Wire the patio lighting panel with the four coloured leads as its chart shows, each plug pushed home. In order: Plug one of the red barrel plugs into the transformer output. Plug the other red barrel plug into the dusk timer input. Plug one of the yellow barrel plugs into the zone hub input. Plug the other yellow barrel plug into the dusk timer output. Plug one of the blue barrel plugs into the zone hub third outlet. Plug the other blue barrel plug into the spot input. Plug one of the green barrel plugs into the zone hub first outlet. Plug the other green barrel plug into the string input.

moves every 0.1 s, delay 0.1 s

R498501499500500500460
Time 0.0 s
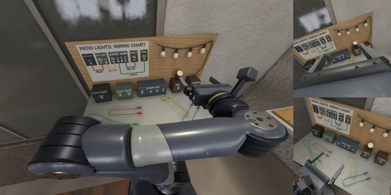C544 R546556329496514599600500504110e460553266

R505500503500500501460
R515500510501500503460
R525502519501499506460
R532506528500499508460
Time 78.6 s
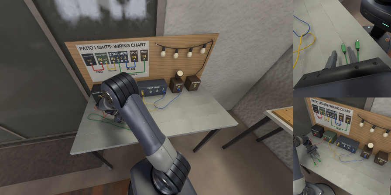C545 R474655345571571494492500400036e474554309

R513526498
R513526498
R509518498
R505509499
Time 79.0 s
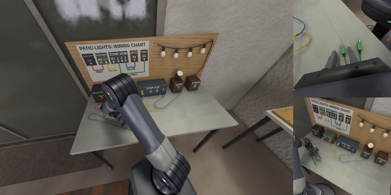C545 R478663344571571494491500400036e473557311

hold
R499501499
R499501499500500500464
hold
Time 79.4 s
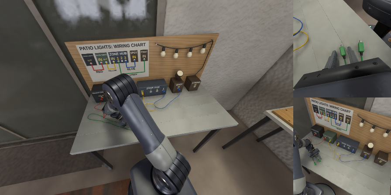C545 R480666344571571494492500400036e473558312

hold
hold
hold
hold
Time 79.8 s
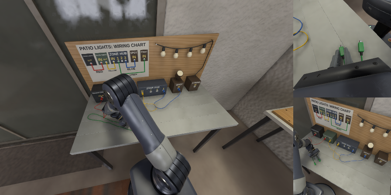C545 R480666344571571494492500400014e473558312

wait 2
R500489502500498500500
R503478505500494501500
R507475510499489501500
R510478515497484499500
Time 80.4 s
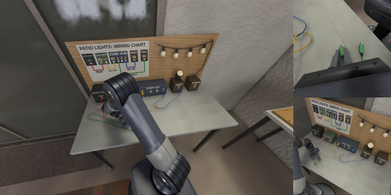C545 R480661345570571497495500400014e476554310

R511483518497482498500
R511487519498482499500
R512491520498482499500
R512493520497481498500
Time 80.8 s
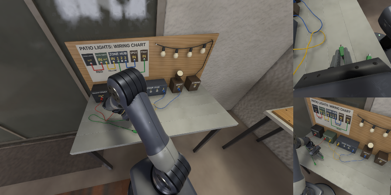C545 R485653353570571511521495402014e482549306

R512495520497481498500
R512496520498482498500
R512497521498482497500
R512498521498481497500
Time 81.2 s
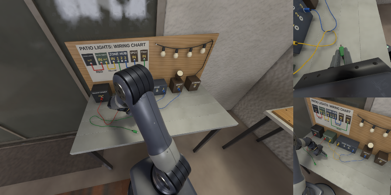C545 R491650362566570527546490412014e487546305

R512498521498482498500
R512499521498482497500
R511500521499482497500
R511500521499482497500
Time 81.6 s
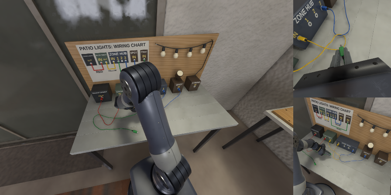C545 R496649372559569542568485428014e492543305

R512500521498481496500
R511500521499482496500
R510500521499482497500
R509500521499482497500
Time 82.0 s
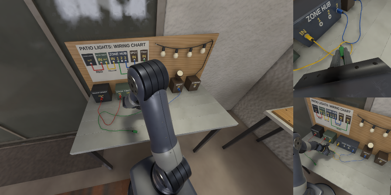C545 R502649381549567555584479450014e497542306

R509501521499481496500
R509502522499482496500
R508502522499482496500
R507502522499482495500
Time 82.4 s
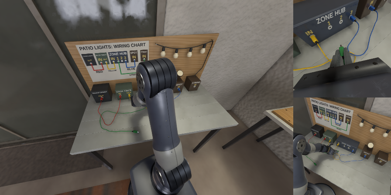C545 R506650391536566565593474475014e502542308

R506503522499482495500
R505504523499483495500
R504504524499485496500
R502505524499487497500
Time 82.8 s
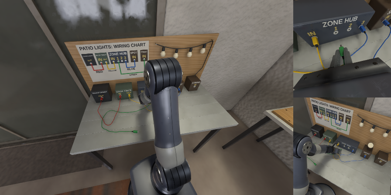C545 R509651401522566572594467502014e507543312

R500505519500491498500
R499504512501495499500
R498501506
hold
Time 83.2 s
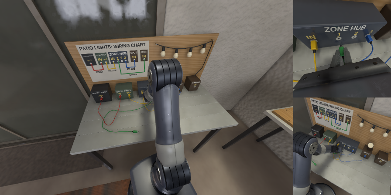C545 R510653410514566574592464515014e510546317

hold
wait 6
R499500500
R499499500
hold
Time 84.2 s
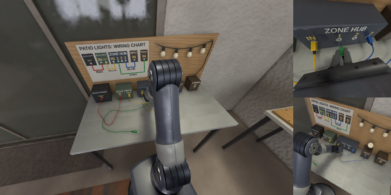C545 R510653410514566574592464515014e510546317

hold
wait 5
R498501505
R497501510
R497501510
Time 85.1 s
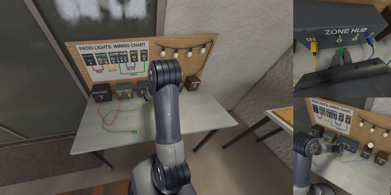C545 R509653412514566574592464515014e510546318

R497500508
R497500508
R497500508
R499500509500500500500
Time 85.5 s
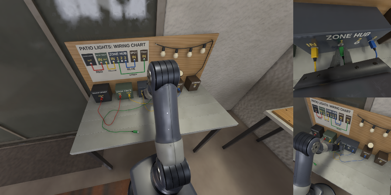C545 R508653416514566574592464515014e509548320

R498500511
R498500510
R499500507
R500500503
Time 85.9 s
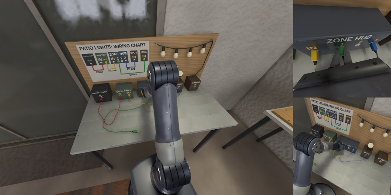C544 R508653418513567573592464516014e509549322

R500500499
hold
R500500499
hold
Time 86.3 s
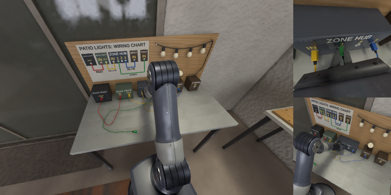C545 R508653418513566574592464516014e509548321

hold
R500500499500501500514
hold
hold
hold
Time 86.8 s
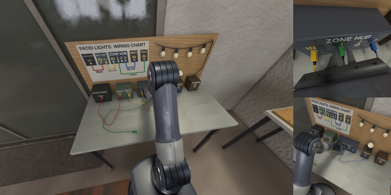C545 R508653418514566574592464515028e509548321

hold
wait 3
R500501498
hold
hold
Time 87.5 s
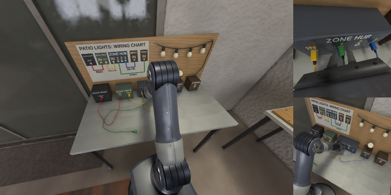C545 R508653417514566574592464515028e509548321

hold
R500490493501501500511
R501480485502504500500
R497478473502509502500
R491482464502514504500
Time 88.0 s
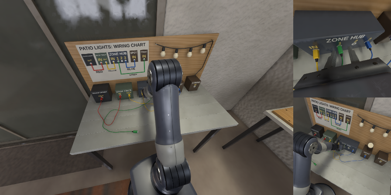C545 R509647413517565574593464510039e509545317

R487490463501517505500
R486497465500518505500
R486501466500518505500
R486502467500518505500
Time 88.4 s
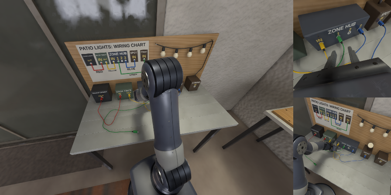C545 R504643398530565570595471486039e505540307

R486502468500518505500
R485502468500519505500
R485503468500519504500
R485504468501518504500
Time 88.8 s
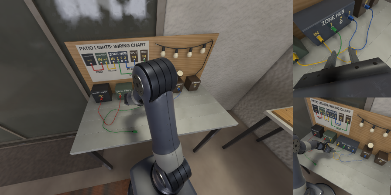C545 R498643384543568560589479461039e500539302

R485504468501518504500
R484503467501519503500
R484503468501519503500
R484504467501518503500
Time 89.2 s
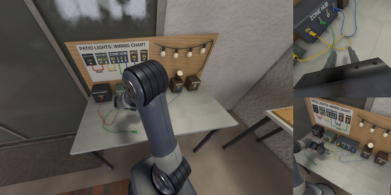C545 R492644370554569548576484437039e494540299

R484505467502518503500
R484505468502519503500
R484505468502519502500
R484505468503518502500
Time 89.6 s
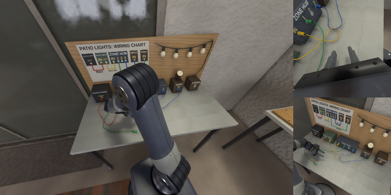C545 R485645356562570535557490419039e489541298

R484506467503518502500
R484507468503519502500
R483509468503519502500
R484511468503518502500
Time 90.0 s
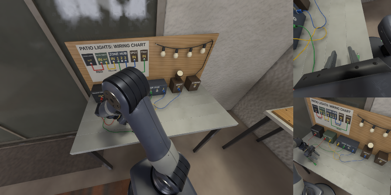C545 R479648342568570520533495406039e483544296

R485514471502516501500
R487516475502514501500
R491515484502510500500
R495512492501505500500
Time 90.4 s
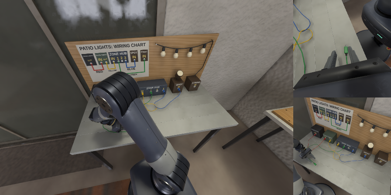C545 R473653331570571508511500401039e476547296

R498508496500502500500
R499503498
hold
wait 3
R506514500
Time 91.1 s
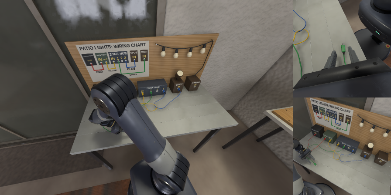C545 R473655330570571506508500400039e474549297

R513526501
R513526501
R509519500
R504510499
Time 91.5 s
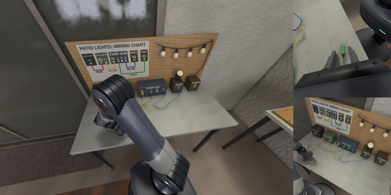C545 R477663330570571506508500400039e472552300

hold
hold
R499501500500500500461
hold
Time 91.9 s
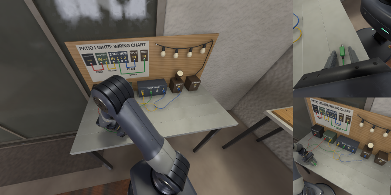C545 R478666330570571506508500400039e471553301

R499501499
hold
hold
hold
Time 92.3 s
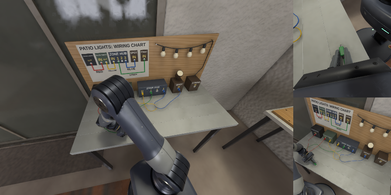C545 R478666330570571506508500400014e471553301

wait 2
R502489502501497501500
R507477505501494502500
R518469510501492502500
R529468516501490501500
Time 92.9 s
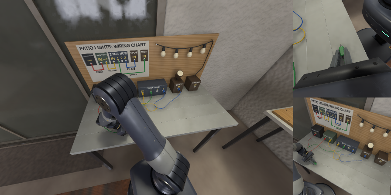C545 R479662331569572508511501401014e476549299

R537472521501488500500
R541479523501487499500
R543484525501486499500
R544488525501485499500
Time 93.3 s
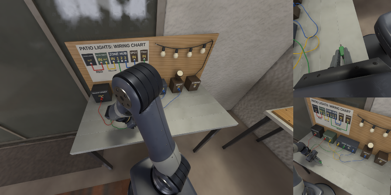C545 R495649340565573521529502404014e492539293

R545491525501485499500
R545492525501485498500
R546494526500485498500
R545496526500486499500
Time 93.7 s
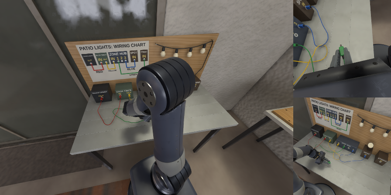C545 R515644351559572535549502413014e506534289

R545497525500486499500
R545497525500486498500
R546498525500486498500
R546499525499486498500
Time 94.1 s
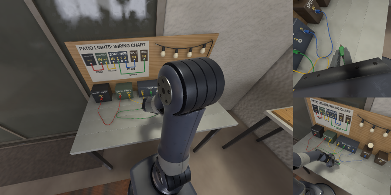C545 R535642362552572546566500425014e515532286

R545500525499487498500
R545500526500487498500
R545501526500487499500
R544501525501488500500
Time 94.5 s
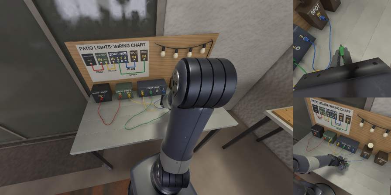C545 R554642373543572554580498440014e522533289

R534501519501492500500
R524502514502495500500
R518504512502496501500
R516506510501496502500
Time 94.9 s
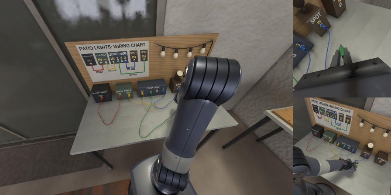C545 R570642382535572560587499451014e529535294

R515504510502496502500
R513501508502497501500
R510501506502498500500
R508501505
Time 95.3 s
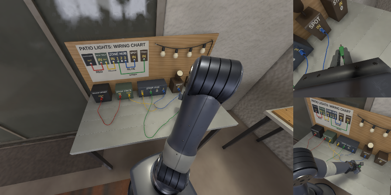C545 R577643386530571564590502456014e534536297

R507503504501499501500
R507503504501498501500
R507503504501498501500
R507503504501498500500
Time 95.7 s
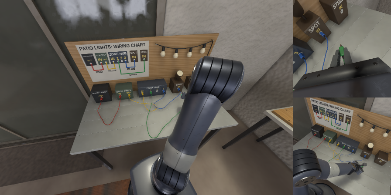C545 R581643389527570566591504458014e536537299

R508503504502498500500
R508503504502498501500
R513502510502496501500
R527503520503491500500
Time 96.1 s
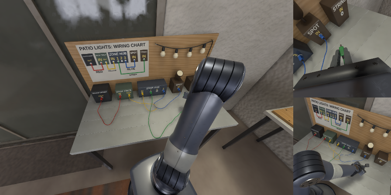C545 R585643391525569568592506461014e539539301

R537504527504486498500
R539504529504483497500
R536505530502482496500
R535507531500482496500
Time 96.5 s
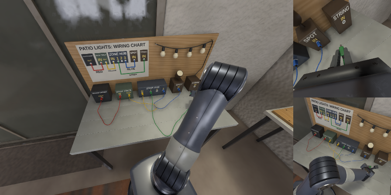C545 R599644402512565575598506479014e551546309

R533508532499483497500
R529510533498485497500
R522512532497487497500
R513513529496491498500
